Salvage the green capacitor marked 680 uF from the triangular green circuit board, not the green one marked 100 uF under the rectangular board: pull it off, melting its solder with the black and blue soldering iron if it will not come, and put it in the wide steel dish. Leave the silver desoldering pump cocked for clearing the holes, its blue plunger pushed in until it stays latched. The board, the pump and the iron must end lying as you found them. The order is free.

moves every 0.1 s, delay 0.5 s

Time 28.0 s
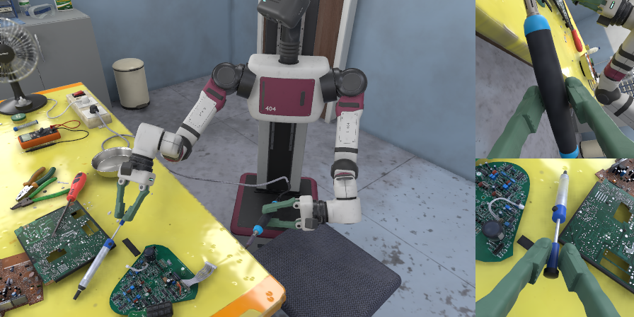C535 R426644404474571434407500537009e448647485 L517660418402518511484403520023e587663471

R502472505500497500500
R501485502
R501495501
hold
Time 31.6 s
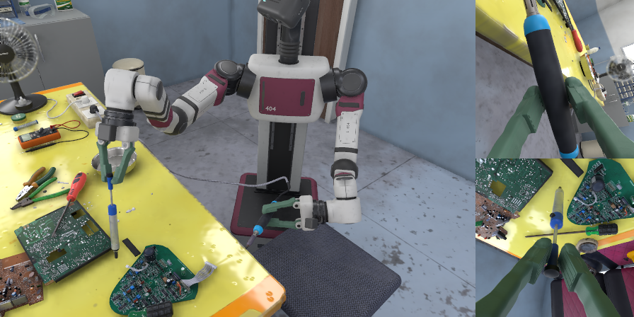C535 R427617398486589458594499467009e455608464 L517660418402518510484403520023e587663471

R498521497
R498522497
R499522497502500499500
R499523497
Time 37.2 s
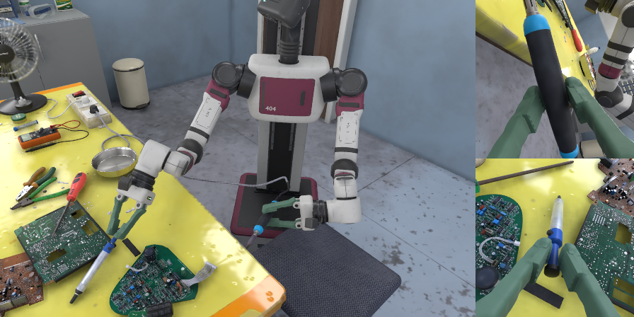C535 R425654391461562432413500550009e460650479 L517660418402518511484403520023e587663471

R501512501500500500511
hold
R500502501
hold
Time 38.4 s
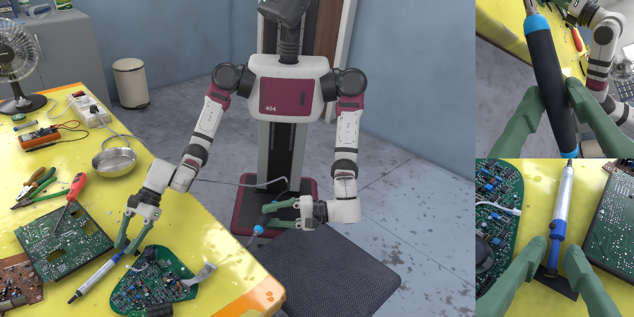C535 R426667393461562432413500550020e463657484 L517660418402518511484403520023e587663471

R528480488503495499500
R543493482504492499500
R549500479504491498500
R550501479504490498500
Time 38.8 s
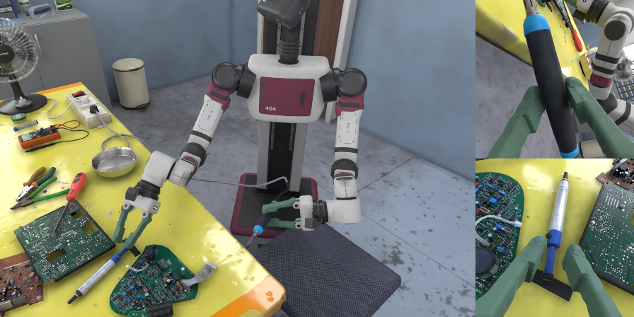C535 R427657392461562431413500549020e462653481 L517660418402518511484403520023e587663471

R550501480504490498500
R547501482503491498500
R538501485502493499500
R526501489502495499500
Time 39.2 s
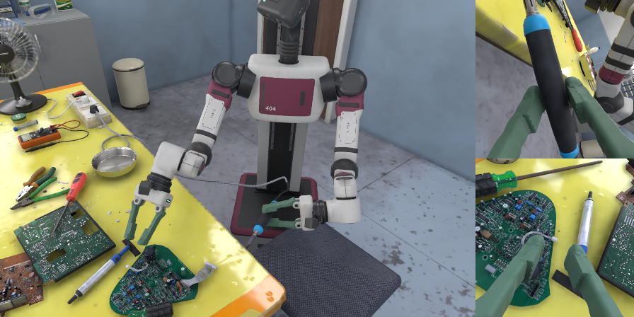C535 R443652385470566431408500540032e470649473 L517660418402518511484403520023e587663471

R514500495
R504500499
hold
hold
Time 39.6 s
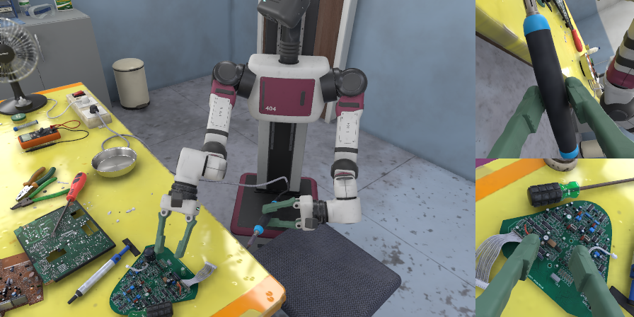C535 R463653377480570431404500528034e482644467 L517660418402518510484403520023e587663471

hold
hold
R500501500
R500505500e500505500 L501499500e501504498
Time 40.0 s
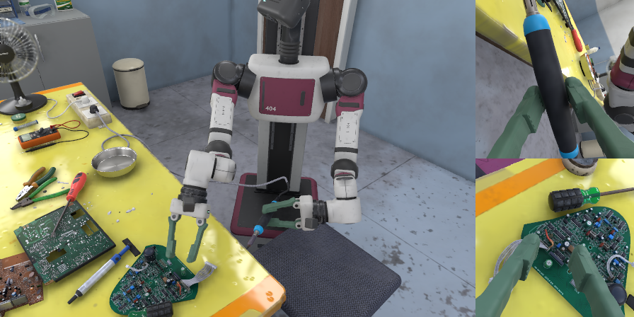C535 R466653375482571432403500526034e484643466 L517660418402518511484403520023e587663471

R500510500e500511500 Le501509497
R500513500e500514500 L500499500e501512496
R500513500e499514500 Le501511496
R500511500e500513500 Le501510496
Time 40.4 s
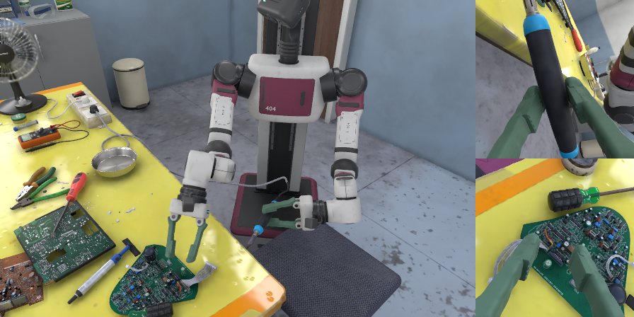C535 R466653375482571432403500526034e484643466 L517660418402518511484403520023e587663471

R500508500e500509500 L500500501
R500504501
hold
hold
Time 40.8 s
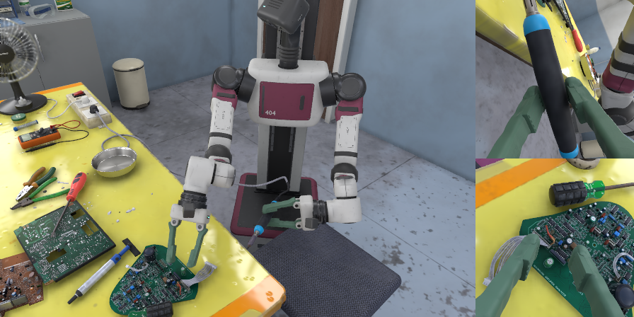C535 R466659375482571432403500526034e484648466 L517660417402519510484403520023e587668470

L500500500
hold
R500500500500500500485
R501503499
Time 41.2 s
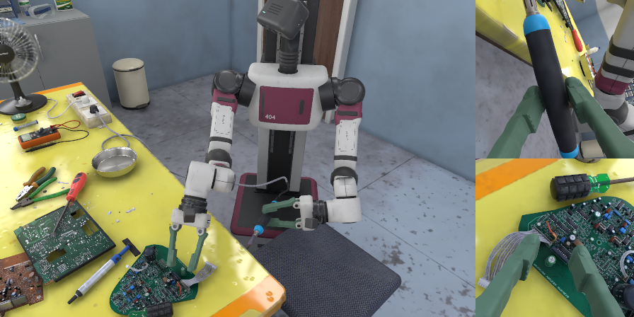C535 R466661375482571432403500526034e484651466 L517660418402518511484403520023e587669469

R501506499
R500509500
R500509500
R500506500
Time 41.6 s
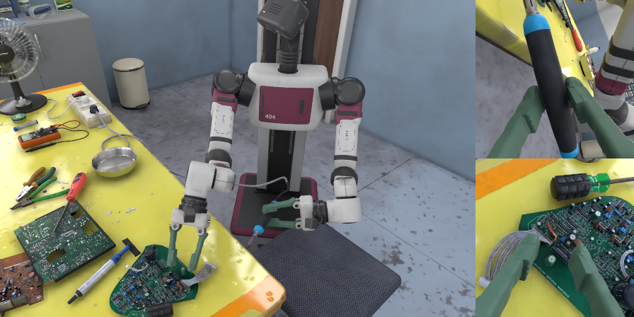C535 R466661375482571432403500526034e484651466 L517660418402518511484403520023e587669469

hold
hold
R500499500500501501481
hold
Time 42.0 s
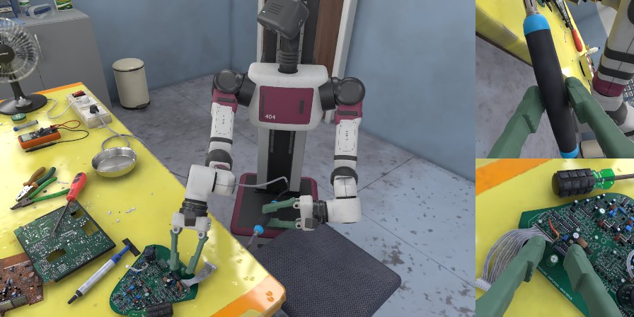C535 R466664375482571432403500526020e484651467 L517660418402518511484403520023e587669469

R501500500500500500500
hold
R500500501
hold
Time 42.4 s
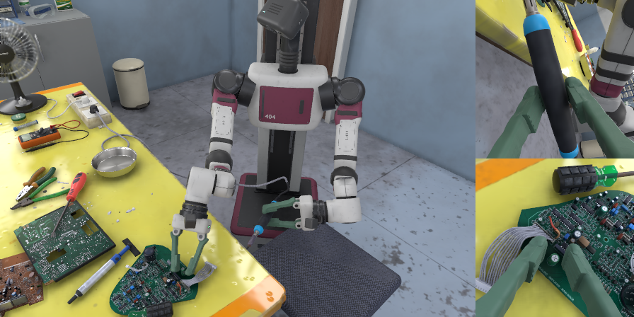C535 R466665375482571432403500526019e484652467 L517660418402518511484403520023e587669469

hold
hold
hold
hold
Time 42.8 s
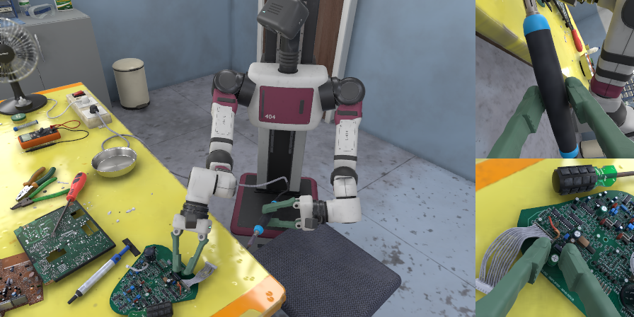C535 R466665375481571432404500526009e484652467 L517660418402518511484403520023e587669469

R499493499503500497500
R498487499506500494500 L498499501500501500500
R498485498507500493500 L487499503501503499500
R498485498507500493500 L474500505503505498500
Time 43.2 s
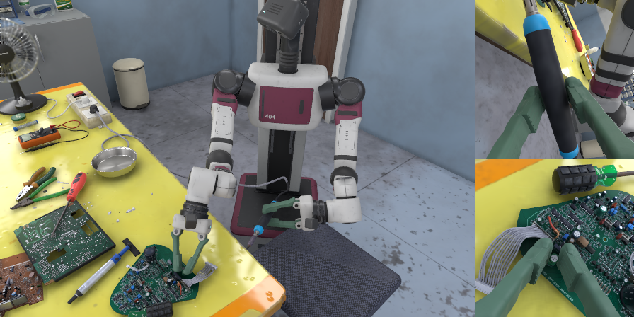C535 R466665375481571432404500526008e484652467 L517660418402518511484403520023e587669469

R497484498507500493500 L467501506504507498500
R497485497507500493500 L465500506504507498500
R497486497507500493500 L467500504503504498500
R497488498506500495500 L469500501502502498500
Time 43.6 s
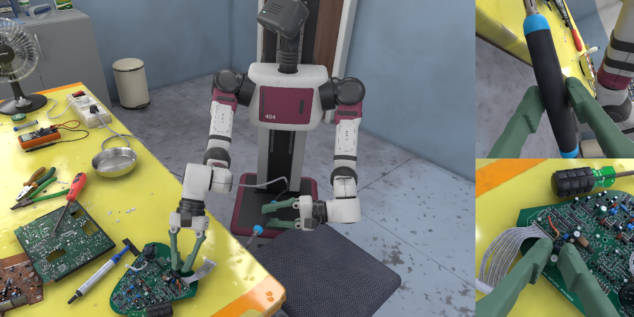C535 R466661374487577437404505527008e482645464 L515660418403519513484403520023e585669469

R498492499503500497500 L471500497501500499500
L473500494500498499500
L478500492499496500500
L482499491499495500500
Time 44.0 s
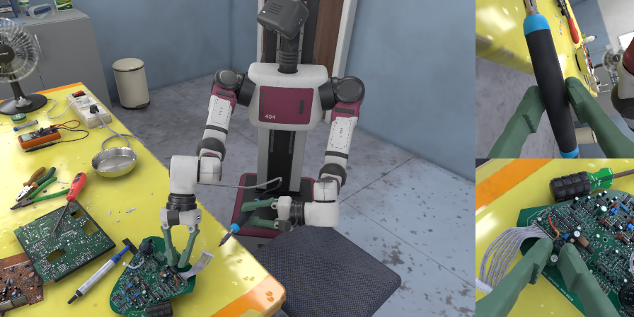C535 R465656373495583445405512528008e479636460 L502661420405520522484403516023e576664466

L485499491499496500500
L488499491499496500500
L493499494
hold
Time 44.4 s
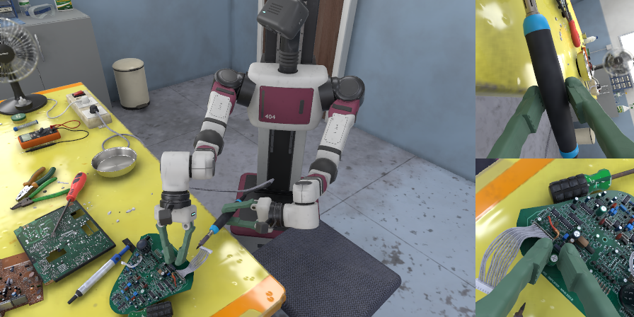C535 R464654373498586448405515528008e478627458 L489661419405521523482403514023e567658464

hold
hold
hold
hold
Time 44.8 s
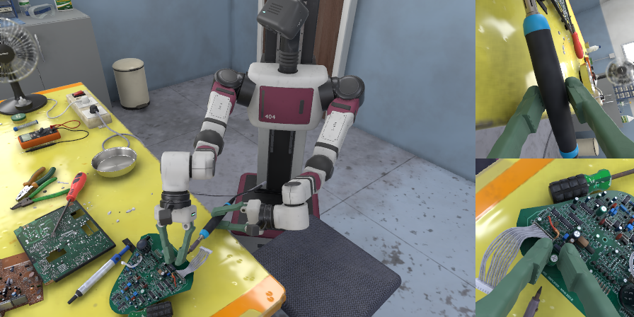C535 R464654373498586448405515528008e478627458 L483661415404521517482403514023e563654462

hold
hold
L498499495
L496499490499500501500
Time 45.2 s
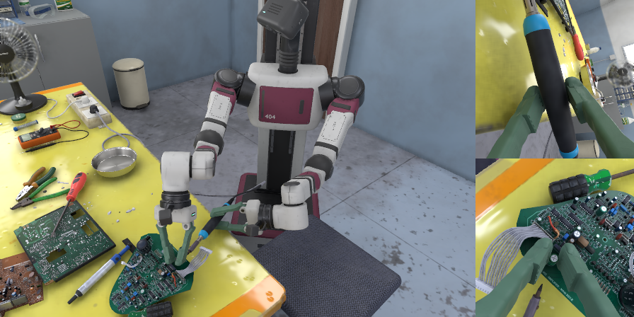C535 R464654373498586448405515528008e478627458 L482661415404521517482403514023e563653462

L496500488
L496500488499500500500
L497498490
L498497493499499500500
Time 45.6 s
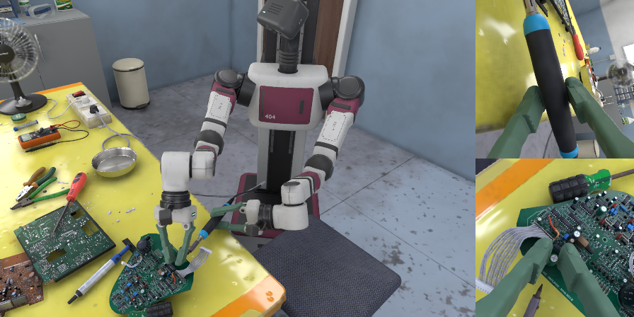C535 R464654373498586448405515528008e478627458 L482661414404520517482403514023e563652461

L499496495
L499495498
hold
L500497500
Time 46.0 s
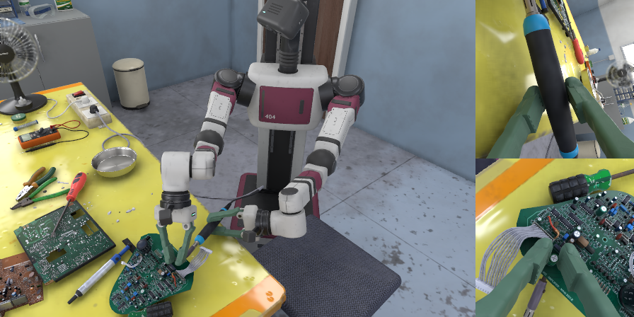C535 R464654373498586448405515528008e478627458 L480661410403520517483403516023e562642455

hold
hold
hold
hold
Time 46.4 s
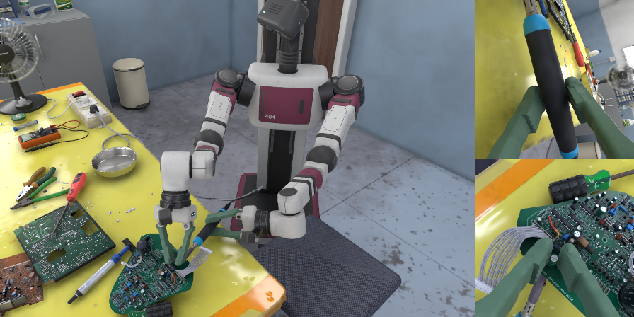C535 R464653373498585448405515528008e478627458 L480659408403520516482403515023e561640455

hold
hold
hold
hold
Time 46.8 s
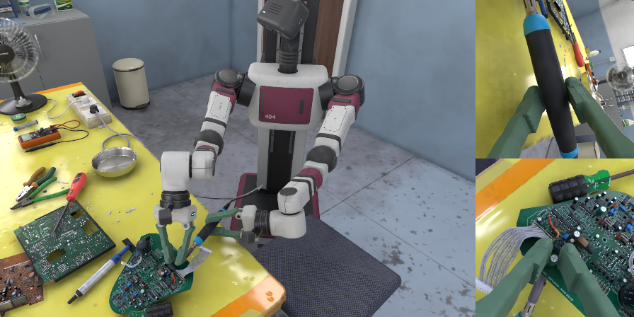C535 R464653373498585448405515528008e478627458 L480659408403520516482403515023e561639455

hold
hold
hold
hold
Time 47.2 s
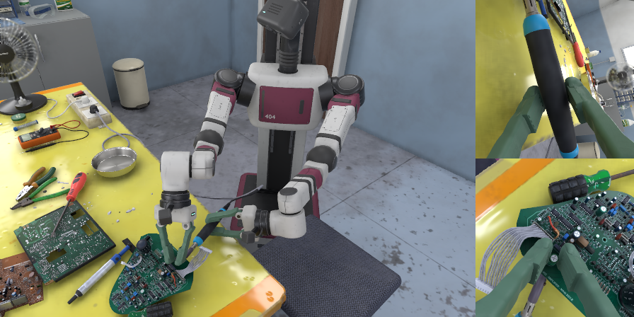C535 R464653373498585448405515528008e478627458 L480659408403520516482403515023e561640455

hold
hold
hold
hold
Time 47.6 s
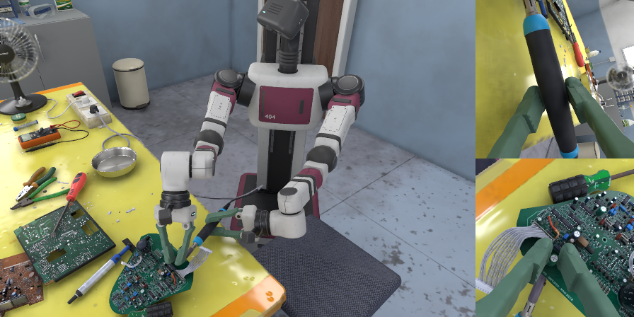C535 R464654373498585448405515528008e478627458 L480659408403520516482403515023e561640455

hold
hold
hold
hold
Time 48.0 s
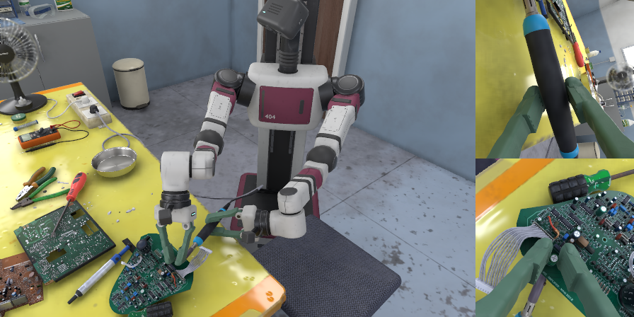C535 R464654373498586448405515528008e478627458 L480659408403520516482403515023e561640455

hold
hold
hold
hold
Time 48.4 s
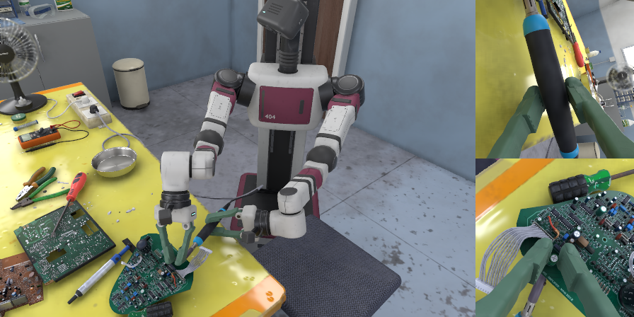C535 R464654373498586448405515528008e478627458 L480659408403520516482403515023e561640455

hold
hold
hold
hold
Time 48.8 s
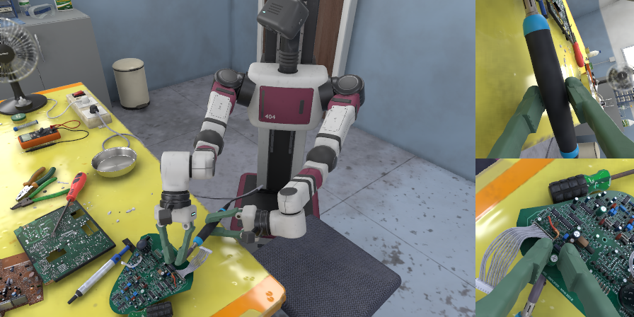C535 R464654373498586448405515528008e478627458 L480659408403520516482403515023e561640455

hold
hold
hold
hold
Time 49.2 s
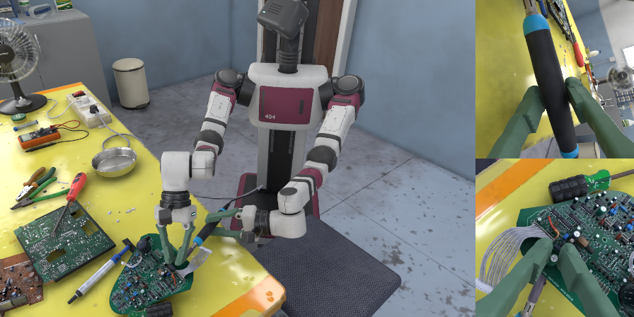C535 R464654373498586448405515528008e478627458 L480659408403520516482403515023e561640455

hold
hold
hold
hold
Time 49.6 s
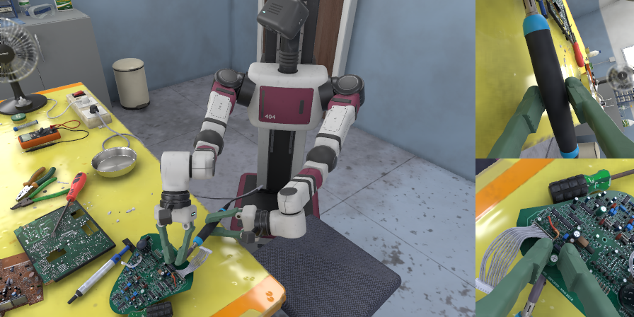C535 R464654373498586448405515528008e478627458 L480659408403520516482403515023e561640455

hold
hold
hold
hold
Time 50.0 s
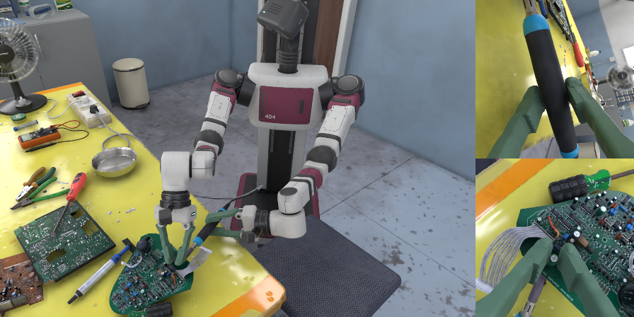C535 R464654373498586448405515528008e478627458 L480659408403520516482403515023e561640455

hold
hold
hold
hold
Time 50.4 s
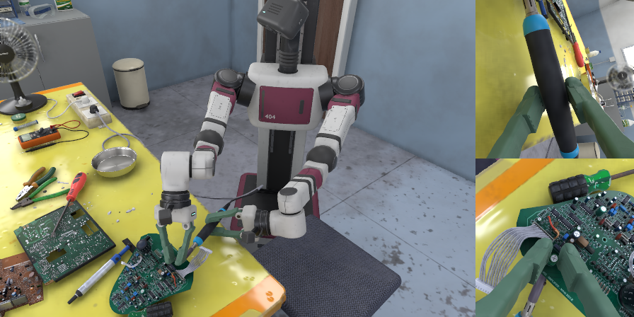C535 R464654373498586448405515528008e478627458 L480659408403520516482403515023e561640455

hold
hold
hold
hold
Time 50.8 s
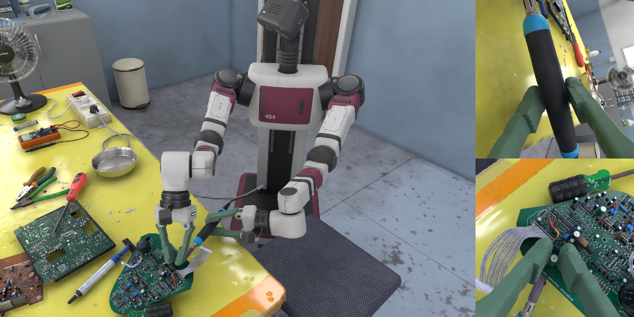C535 R464654373498586448405515528008e478627458 L480659408403520516482403515023e561640455

hold
hold
hold
hold
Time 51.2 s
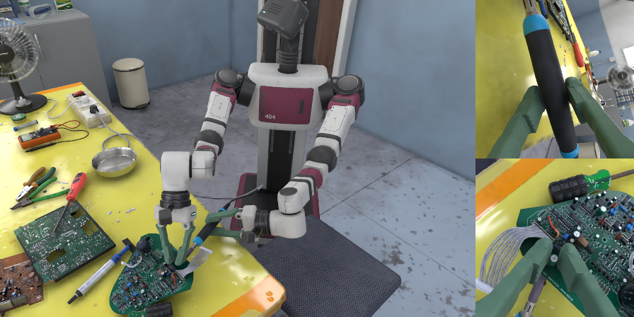C535 R464654373498586448405515528008e478627458 L480659408403520516482403515023e561640455

hold
hold
hold
hold
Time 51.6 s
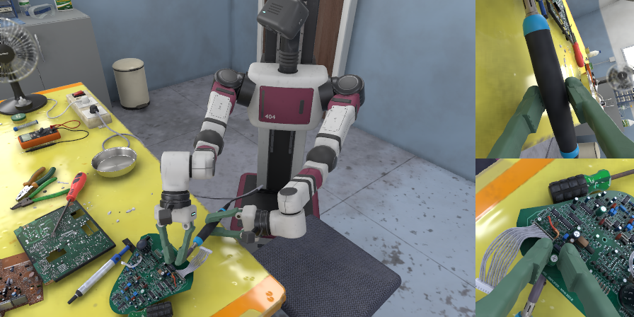C535 R464654373498586448405515528008e478627458 L480659408403520516482403515023e561640455

hold
hold
hold
hold
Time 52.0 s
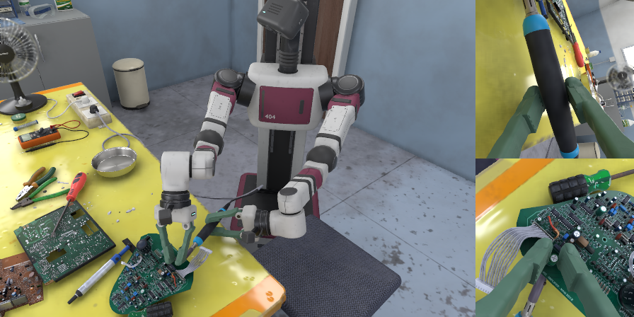C535 R464654373498586448405515528008e478627458 L480659408403520516482403515023e561640455

hold
hold
hold
hold
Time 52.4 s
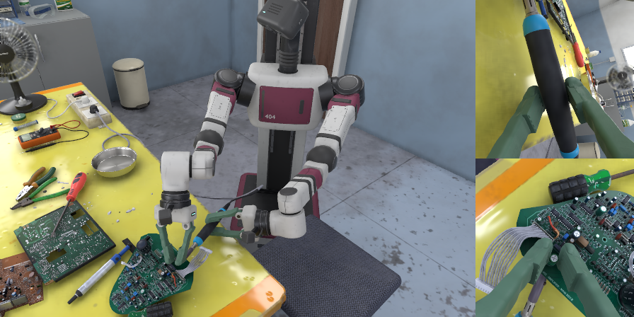C535 R464654373498586448405515528008e478627458 L480659408403520516482403515023e561640455

hold
hold
hold
hold
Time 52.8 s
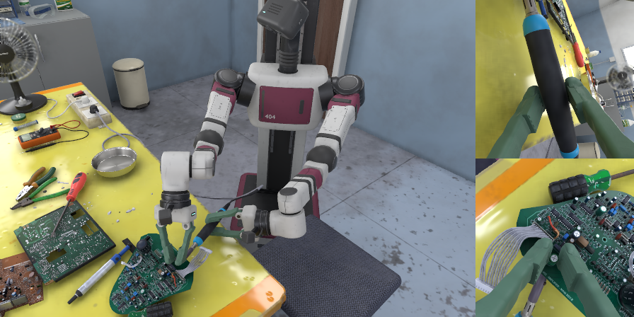C535 R464654373498586448405515528008e478627458 L480659408403520516482403515023e561640455

hold
hold
hold
hold
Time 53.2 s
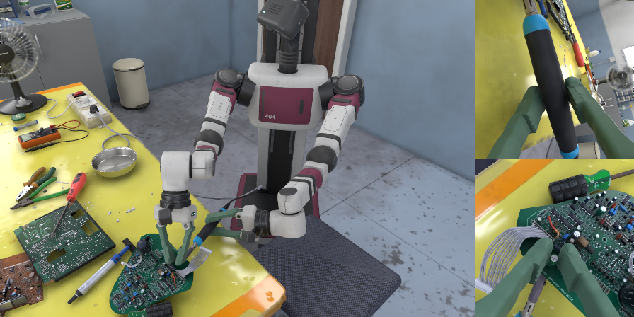C535 R464654373498586448405515528008e478627458 L480659408403520516482403515023e561640455

hold
hold
hold
hold
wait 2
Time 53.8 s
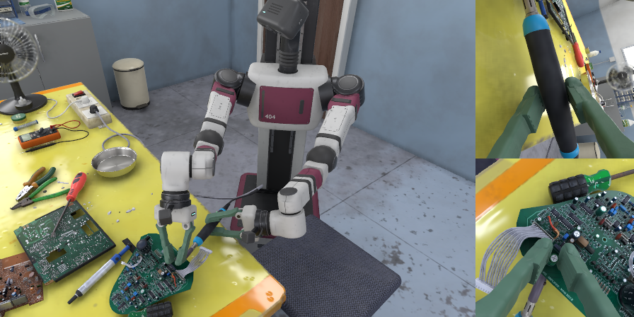C535 R464654373498586448405515528008e478627458 L480659408403520516482403515023e561640455

hold
hold
hold
hold
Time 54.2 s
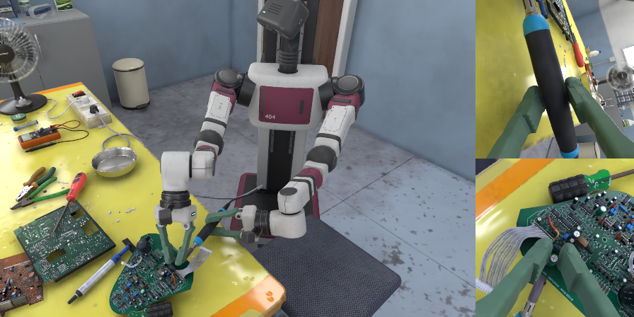C535 R464654373498586448405515528008e478627458 L480659408403520516482403515023e561640455

hold
hold
hold
hold
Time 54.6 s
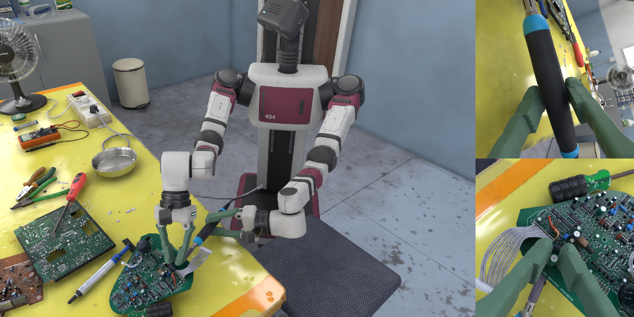C535 R464654373498586448405515528008e478627458 L480659408403520516482403515023e561640455

hold
hold
hold
hold
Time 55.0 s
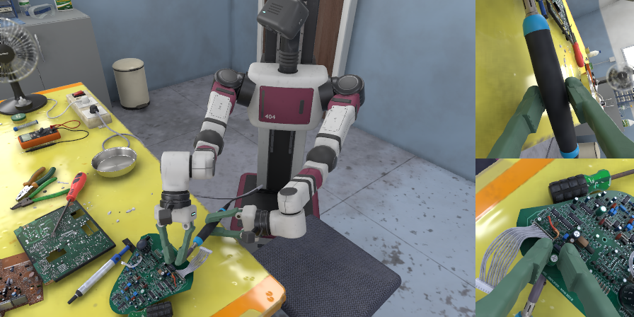C535 R464654373498586448405515528008e478627458 L480659408403520516482403515023e561640455

hold
hold
hold
hold
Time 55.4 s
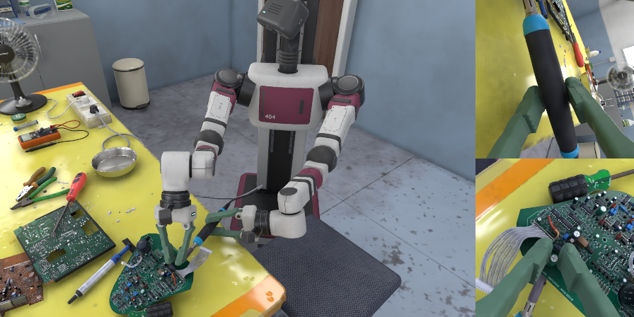C535 R464654373498586448405515528008e478627458 L480659408403520516482403515023e561640455

hold
hold
hold
hold
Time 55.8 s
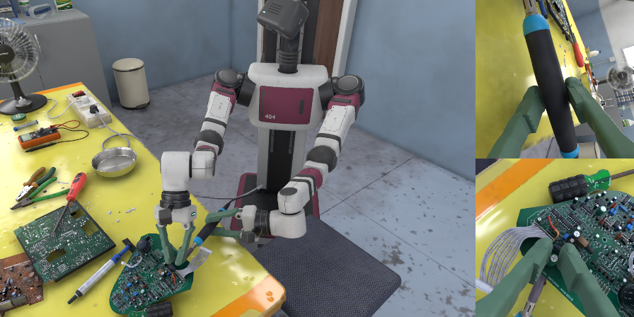C535 R464654373498586448405515528008e478627458 L480659408403520516482403515023e561640455

hold
hold
L501499502
L505499510500501500500
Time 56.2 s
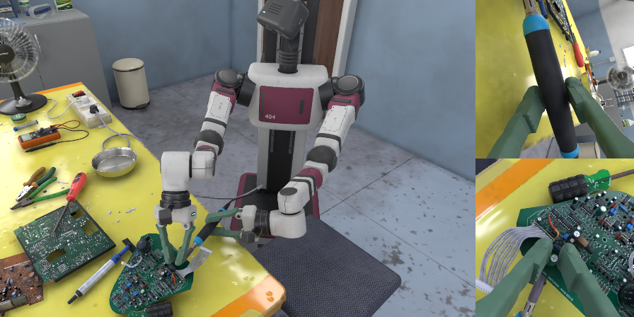C535 R464654373498586448405515528008e478627458 L480659408403520516482403515023e561640455

R501500501 L510499518502501499500
R501502501498500502500 L512500520503500499500
R503511502494500507500 L507499514506500498500
R505520504489500511500 L502499506509500496500
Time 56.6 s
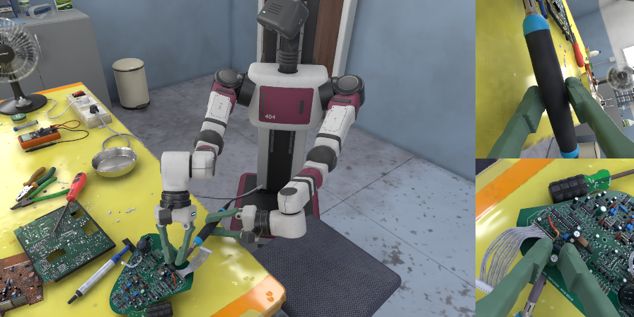C535 R464654373498586448405515528008e478627458 L480659408403520516482403515023e561640455

R505524505487500513500 L497501499512500494500
R504522505488500512500 L494503495514500493500
R502513503492500507500 L492503492512501494500
R501502501497500503500 L493502492508500496500
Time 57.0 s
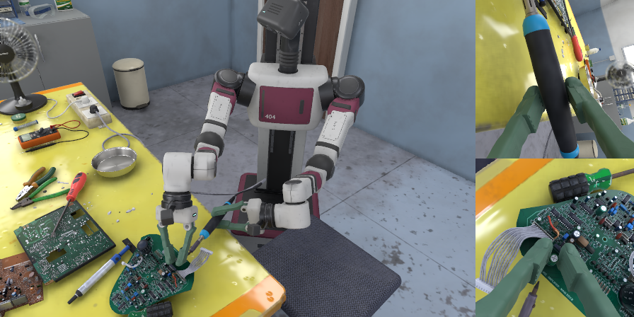C535 R464656373494583445405511528008e479634459 L484659415404522517480403511023e563654462

R501494500 L496501495504499497500
R501490500 L499501498502499498500
R500490500
R500492500
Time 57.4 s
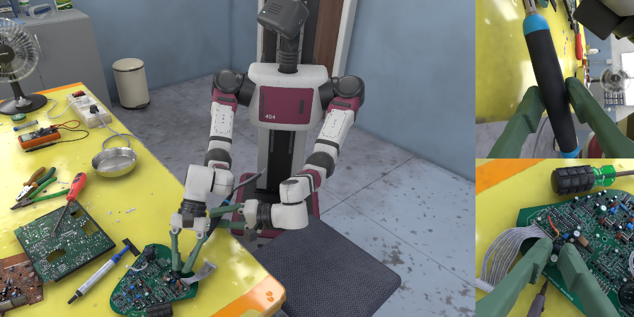C535 R466665375482571432404501527008e484652467 L481660414406526523471404493023e562644457

R500494501
hold
hold
hold
